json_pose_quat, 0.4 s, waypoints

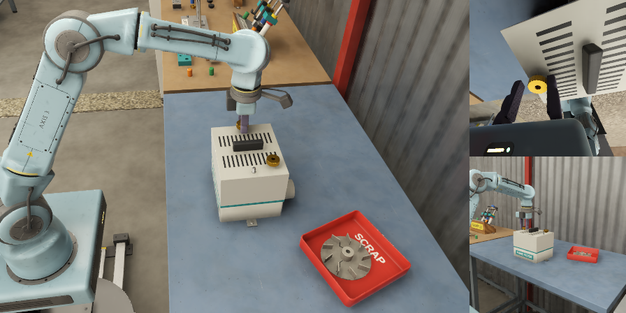R 580 101 167, 0 0 -100, -6 -100 0, 39. Base. Camera 437 -581 715, 13 72 -68, 99 -15 3
{"arm": {"position": [0.580, 0.101, 0.167], "rotation": [0.000, -1.000, 0.031, -0.001], "gripper": 0.039}, "base": [0.000, 0.000, 0.000]}

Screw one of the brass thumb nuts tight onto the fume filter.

{"arm": {"position": [0.587, 0.099, 0.167], "rotation": [0.001, -0.986, -0.165, 0.000], "gripper": 0.040}}
